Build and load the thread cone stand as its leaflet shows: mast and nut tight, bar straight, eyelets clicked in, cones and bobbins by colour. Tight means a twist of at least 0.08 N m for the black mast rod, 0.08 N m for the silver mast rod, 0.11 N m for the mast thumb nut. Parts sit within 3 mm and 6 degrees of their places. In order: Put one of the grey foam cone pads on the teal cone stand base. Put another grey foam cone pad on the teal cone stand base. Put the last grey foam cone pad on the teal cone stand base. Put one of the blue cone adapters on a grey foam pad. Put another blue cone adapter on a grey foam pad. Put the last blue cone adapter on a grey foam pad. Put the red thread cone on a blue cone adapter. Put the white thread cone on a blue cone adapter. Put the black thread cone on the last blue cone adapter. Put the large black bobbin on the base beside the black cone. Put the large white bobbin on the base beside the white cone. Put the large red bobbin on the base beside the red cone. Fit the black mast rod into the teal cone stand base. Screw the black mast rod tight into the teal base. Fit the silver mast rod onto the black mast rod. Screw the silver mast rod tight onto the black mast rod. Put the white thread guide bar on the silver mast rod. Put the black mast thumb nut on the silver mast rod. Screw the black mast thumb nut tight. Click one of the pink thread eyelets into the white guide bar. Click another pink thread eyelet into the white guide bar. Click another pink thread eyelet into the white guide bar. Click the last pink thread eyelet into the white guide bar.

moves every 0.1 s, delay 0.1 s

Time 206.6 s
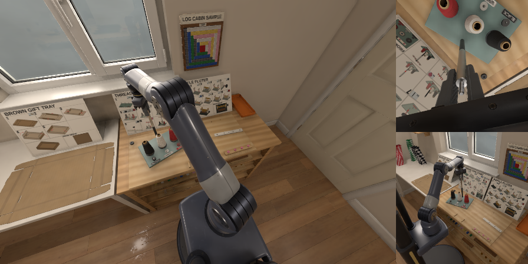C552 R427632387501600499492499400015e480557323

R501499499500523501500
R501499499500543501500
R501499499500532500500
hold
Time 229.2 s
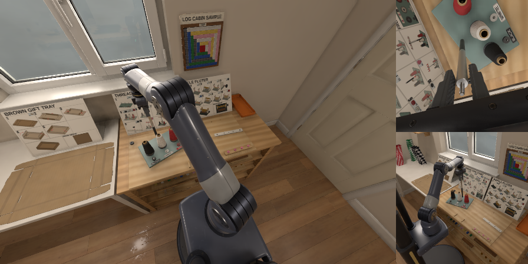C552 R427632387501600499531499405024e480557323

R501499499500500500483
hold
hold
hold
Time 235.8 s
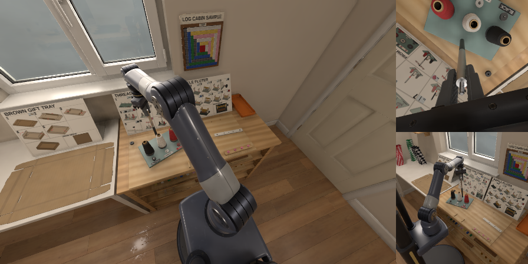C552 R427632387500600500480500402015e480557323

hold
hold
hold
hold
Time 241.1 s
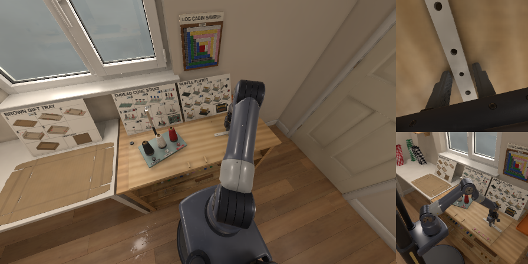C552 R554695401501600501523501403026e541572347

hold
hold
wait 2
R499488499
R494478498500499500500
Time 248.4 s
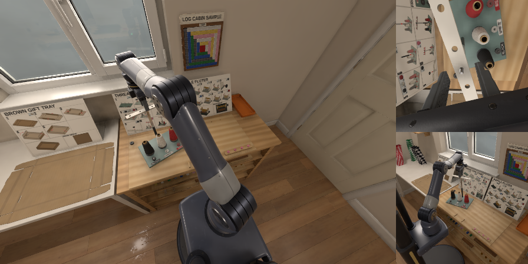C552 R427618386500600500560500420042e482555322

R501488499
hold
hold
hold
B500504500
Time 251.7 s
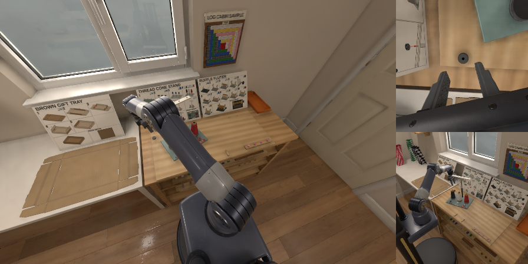C551 R421672390511599508560500420042e468577330

R501539500
R501531500
R501522499
R501511499
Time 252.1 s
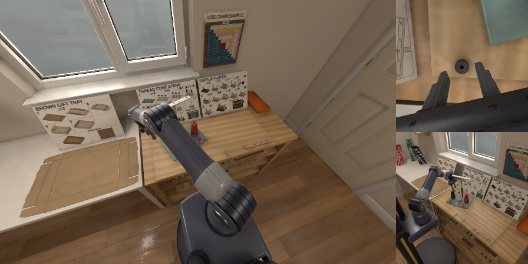C551 R421685390511599508560500420042e467584332

hold
hold
R501498500
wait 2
R500498500
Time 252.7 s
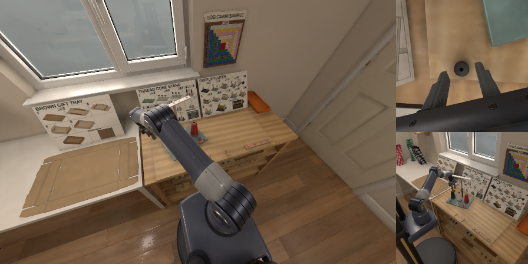C551 R421687390511599508560500420042e466585333

hold
hold
hold
R501506500
R502512500
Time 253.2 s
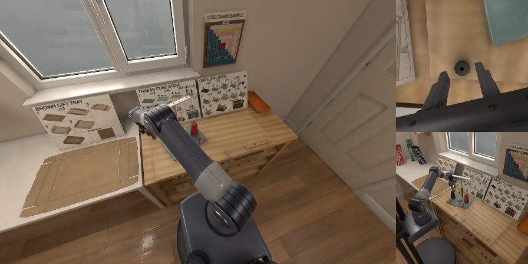C551 R421687390511599508560500420042e466585333

R502512500
R501508500
R501504499
hold
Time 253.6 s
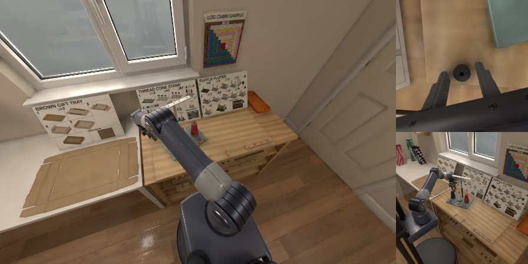C551 R421692390511599508560500420042e465589334

hold
R501499500500500500472
hold
hold
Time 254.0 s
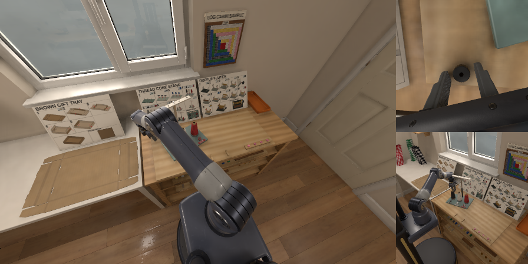C551 R421693390511599508560500420035e465589334

R501499499
hold
hold
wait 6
R501488499
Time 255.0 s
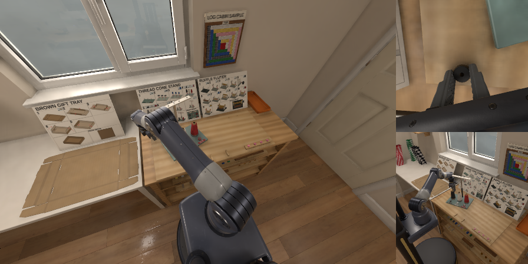C551 R421693390511599508560500420025e465589334

R501475499
R501458499
R501448499
R501441499
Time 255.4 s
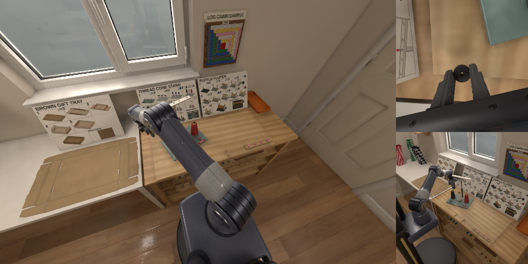C551 R421676390511599509560500420025e468579331

R501440499500500499500
R501439499
R502439499
R503439499
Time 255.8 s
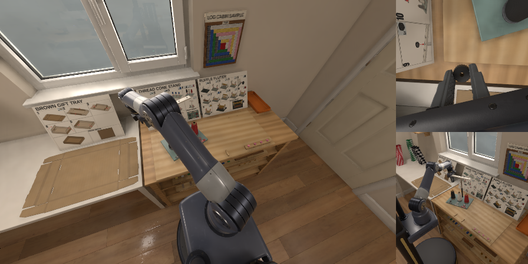C551 R421650390511599509560500420025e472568327

R505440499
R511441501
R521445503
R535454506
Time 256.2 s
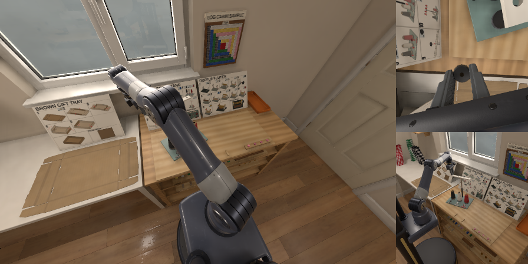C551 R425625391511599509560500420025e477559324

R546464508
R553476510
R557485510
R558490510
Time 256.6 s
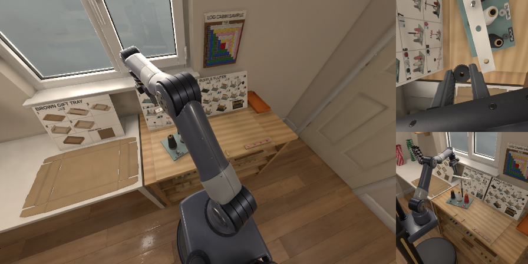C551 R443614394511599508560500420025e487551322

R554492510
R540500507
R524507504
R510506501
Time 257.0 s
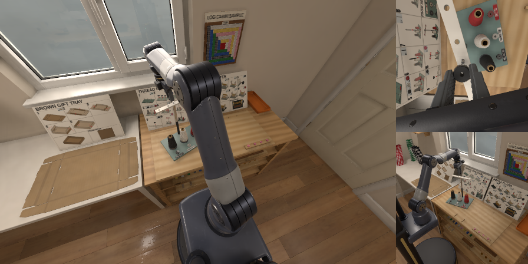C551 R463613398511599508560500420025e498544320

R503501500
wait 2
R501500499
R501501500
R501503500
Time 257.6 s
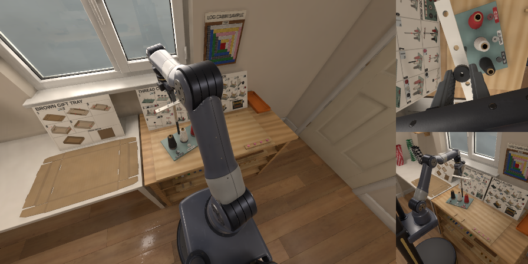C551 R464614398511599508560500420025e499543320

R501504500
R501504500
R501504500
R502504499
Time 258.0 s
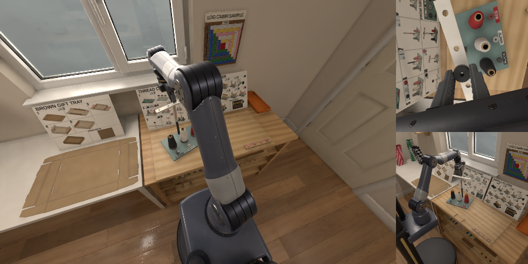C551 R464616399511599508560500420025e499544321

R502504499
R501503499
R501503499
R501503499
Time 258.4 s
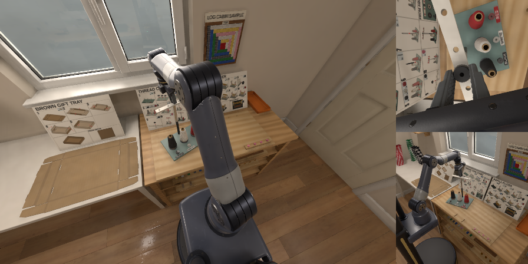C551 R465618399511599508560500420025e499544321

R501502500
hold
hold
R501501499501500500513
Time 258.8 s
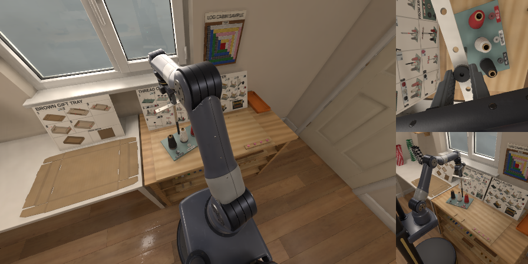C551 R464619399511599508560500420025e499544321

hold
hold
hold
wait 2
R501499499495499505500
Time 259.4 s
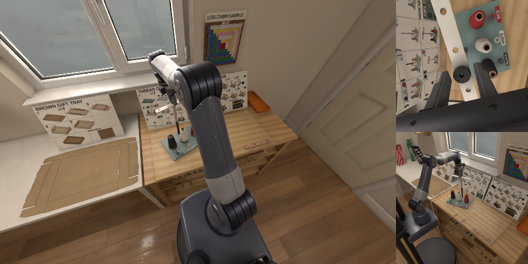C551 R464619399511599509560500420038e499544321

R501498499490495510500
R501498500492482508500
R501499499496468503500
R500500499499462501500
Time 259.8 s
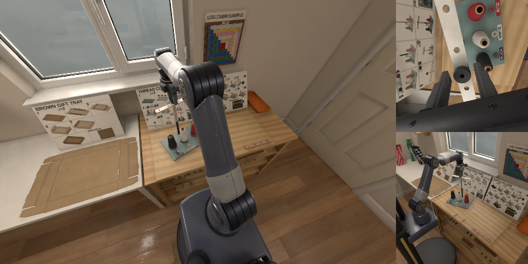C551 R464619399501600500570499428038e501545324

R501499499500461500500
R501499499500460500500
R501499499500459500500
R501499500501460500500
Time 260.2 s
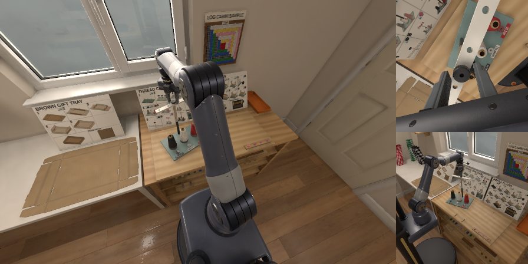C551 R464619399501600499598499479038e501545324

R501499499501461500500
R501499499500460500500
R501499499500460500500
R501500500500460500500
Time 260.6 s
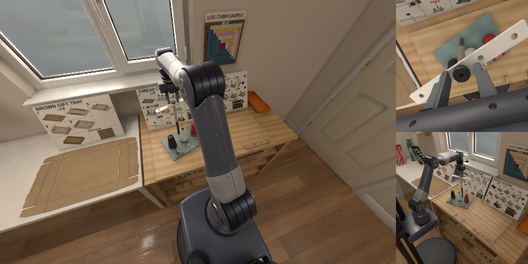C551 R464619399500600500589500546038e501545324

R501500499500460500500
R501499499500460500500
R501499499500460500500
R501499499500460500500
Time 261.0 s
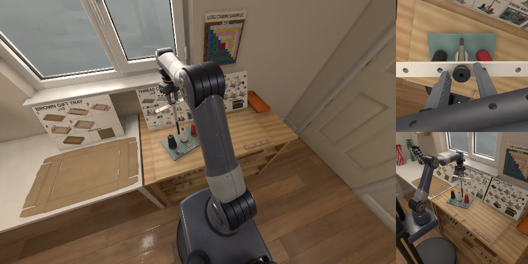C551 R464619399500600500553500585038e501545324

R501499499500460500500
R501499499501460500500
R501499499501461500500
R501499499500460500500
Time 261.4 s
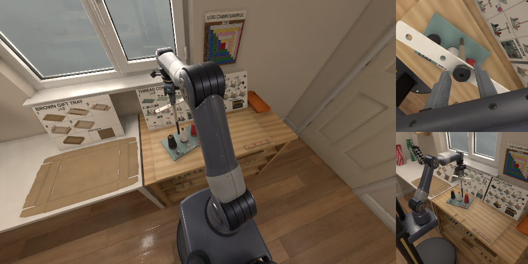C551 R464619399500600500487500599038e501545323

R501499499500460500500
R501500500500460500500
R501499499500461500500
R501499499500460499500
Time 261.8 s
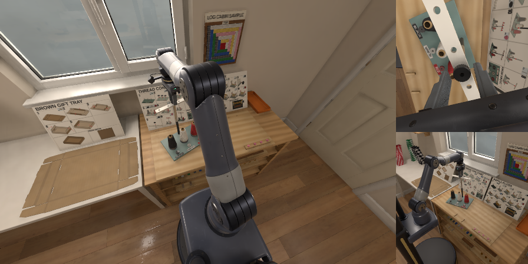C551 R464619399499600499439500579038e501545324

R501499499500460499500
R501500499500461500500
R501499499500462500500
R501498499500470500500
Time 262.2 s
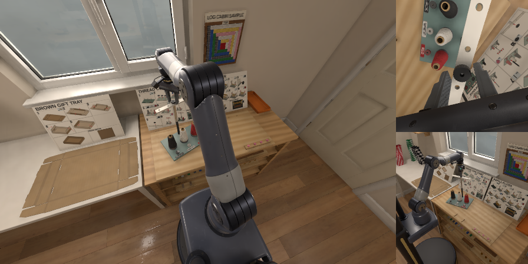C551 R464619399500600499405501531038e501545324

R500499499500480500476
R501500499500490500500
hold
hold
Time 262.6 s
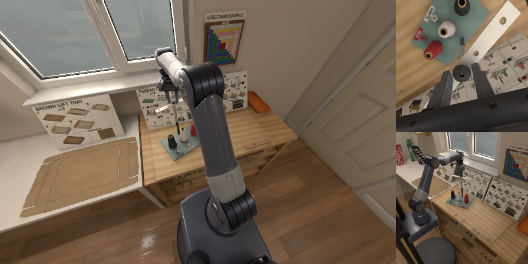C551 R464619399501600499400501498026e501545324

hold
hold
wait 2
R501499499500521500504
R501500499501543500500
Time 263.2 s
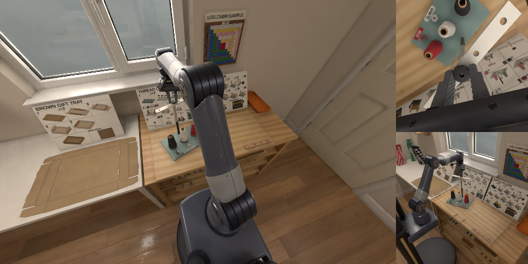C551 R464619399501600499400501502025e501545324

R501500500501552500500
R501500500500551500500
R501500499500551500500
R501500499500552500500
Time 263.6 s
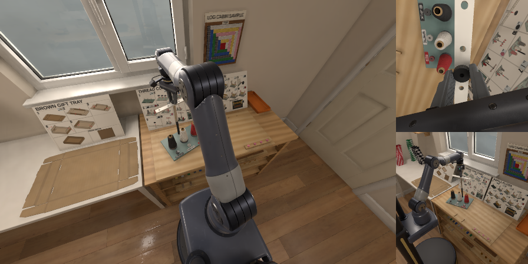C551 R464619399501600499423501564025e501545324

R501500499500553500500
R501500500500552500500
R501500499500552500500
R501500499500552500500
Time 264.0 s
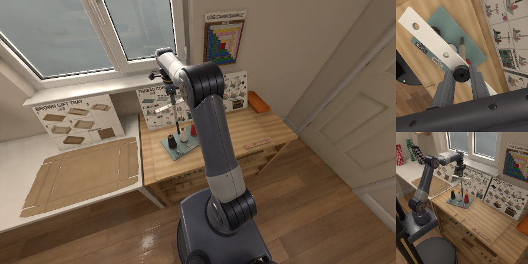C551 R464619399500600498501501600025e501545324

R501500499501552500500
R501500500500551500500
R501500500500551500500
R501500499500552500500
